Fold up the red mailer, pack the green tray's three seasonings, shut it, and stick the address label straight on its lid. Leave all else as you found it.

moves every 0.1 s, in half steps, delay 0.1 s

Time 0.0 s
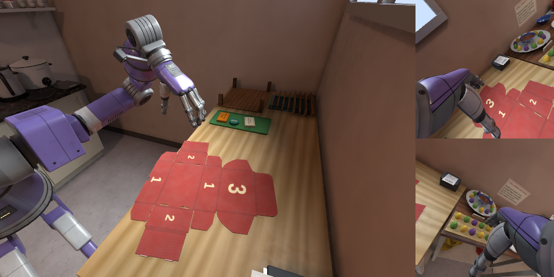C537 R411585263500600500582500442096t515488623i521606624m504606625r487607622e349552216 L477567364500600500418500558096t515512623i521394624m504394625r487393622e428571422

hold
R500496500 L500496500
R498484501e512506498 L498484501e495482503
R498468501e521502497 L498468501e491464505
R500456500e519490501 L498456501e489450506
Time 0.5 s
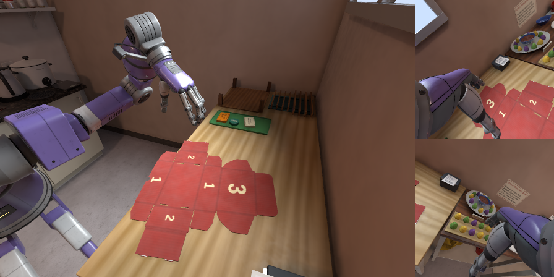C537 R410582263500600500582500442096t515488623i521606624m504606625r487607622e350552216 L476565364500600500418500558096t515512623i521394624m504394625r487393622e427570422

R500450500e515482503 L500450500500500500500e487442505
R500450500499500498500e512478505 L500448500e487440505
R500454500e509474504 L500452500e487444505
R500456500e507472505 L500456500e489448504
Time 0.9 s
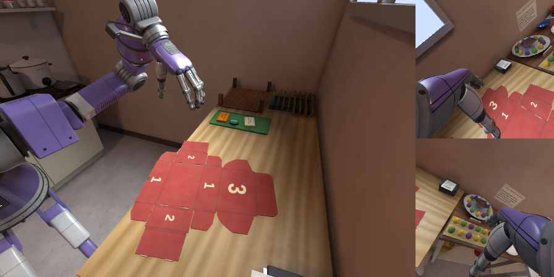C537 R410571263501600500582499442096t515488623i521606624m504606625r487607622e353549216 L476554365500600500418500558096t515512623i521394624m504394625r487393622e425557423

R500458500e507472505 L500458500e489450504
R500460500e506474503 L500462500e491454505
R500460500e507472505 L500458500499500498500e491452505
R500456500e507472505 L502456499e489446504
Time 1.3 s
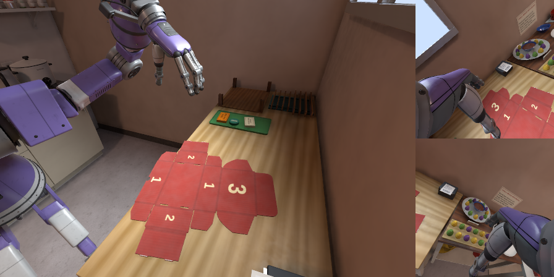C537 R410562263501600500582499442096t515488623i521606624m504606625r487607622e355543217 L476544365500600500418500558096t515512623i521394624m504394625r487393622e423546424

R502458499e507474505 L502458499500500500500e489446504
R502470499501500502500e504478503 L502470499e493456504
R502486499e501486502 L502484499e496472505
R502500499 L502500499
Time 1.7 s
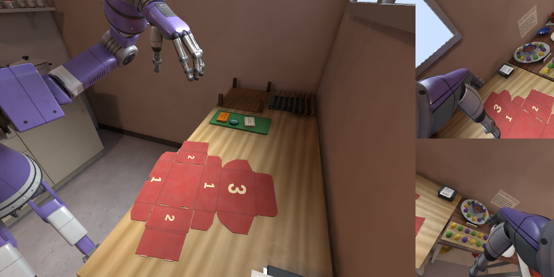C537 R411554263500600500582500442096t515488623i521606624m504606625r487607622e356537218 L476536364500600500418500558096t515512623i521394624m504394625r487393622e420534425

hold
hold
L498496501500500500500
hold
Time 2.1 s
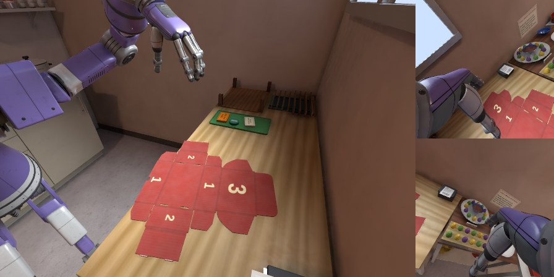C537 R411554263500600500582500442096t515488623i521606624m504606625r487607622e356537218 L477537364500600500418500558096t515512623i521394624m504394625r487393622e420534425

B500501500
B499504502
B499507504
B498511505
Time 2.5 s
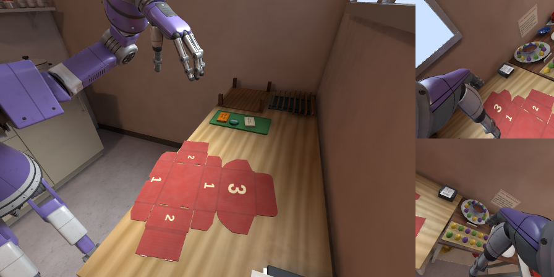C537 R411554264500600500582500443096t515488623i521606624m504606625r487607622e356537218 L477537366500600500418500557096t515512623i521394624m504394625r487393622e420534426

B497516507
B497520509
B496523511
B495525512
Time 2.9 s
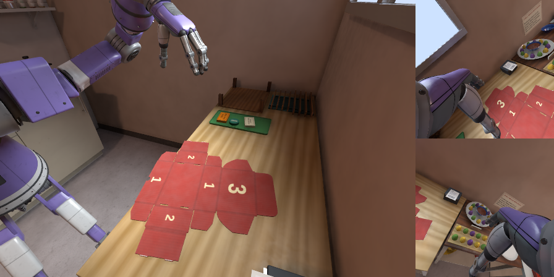C537 R416554273500600500583500445096t515488623i521606624m504606625r487607622e362537225 L479537376500600500417500555096t515512623i521394624m504394625r487393622e421533434

B495528513
B495531514
B494533515
B493535517
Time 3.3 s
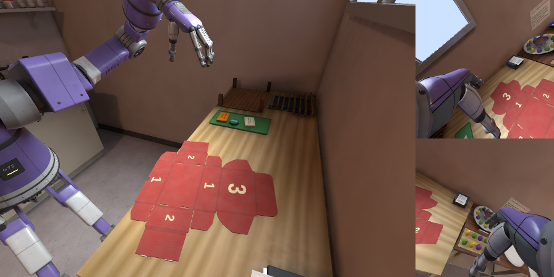C537 R424554288500600500585500448096t515488623i521606624m504606625r487607622e371537237 L483537393500600500415500552096t515512623i521394624m504394625r487393622e422533448

B493537517
B493538518
B493538518
L502500499 B493538518
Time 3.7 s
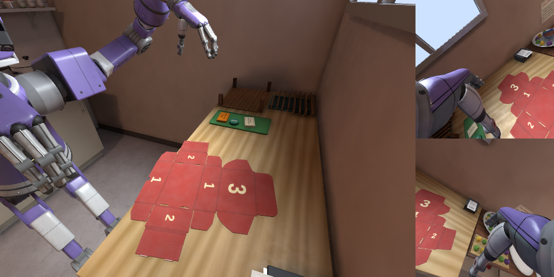C537 R433554308500600500588500453096t515488623i521606624m504606625r487607622e383537254 L486537416500600500412500547096t515512623i521394624m504394625r487393622e423533467

B493538517
B493537517
B494536517
B494535517
